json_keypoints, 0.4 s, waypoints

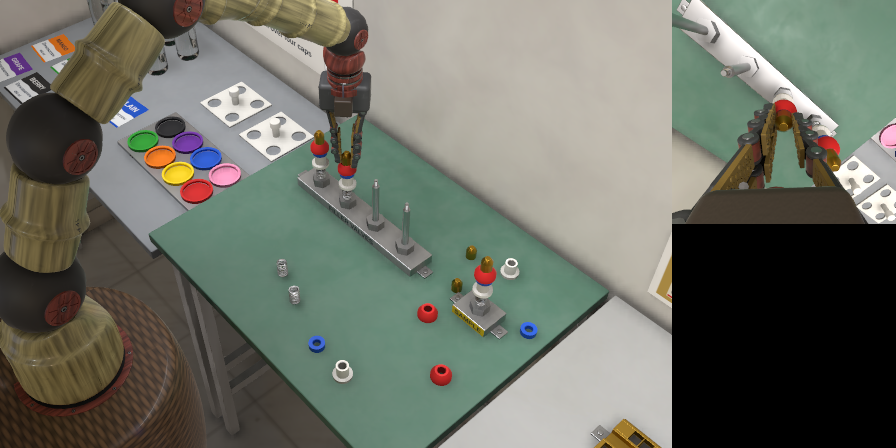R 673 91 160, 0 1 -100, -69 72 0, 19. Base. Camera -88 -809 1203, 43 53 -73, 76 -65 -3
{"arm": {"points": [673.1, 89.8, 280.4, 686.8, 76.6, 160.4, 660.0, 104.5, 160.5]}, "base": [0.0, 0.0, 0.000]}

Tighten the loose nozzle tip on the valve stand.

{"arm": {"points": [673.4, 89.0, 280.7, 683.2, 64.4, 160.6, 664.4, 114.7, 160.7]}}
